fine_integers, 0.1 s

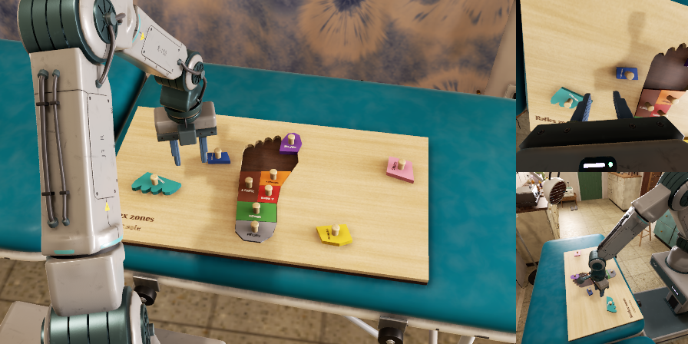R 559 46 794, 1 0 -100, 36 -93 0, 40. Camera -279 -288 1733, 65 15 -74, 21 -98 -1
55924,4609,79362,30863,5712,80,4042

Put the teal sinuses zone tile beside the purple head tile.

52919,8908,79418,29459,10839,13,4041
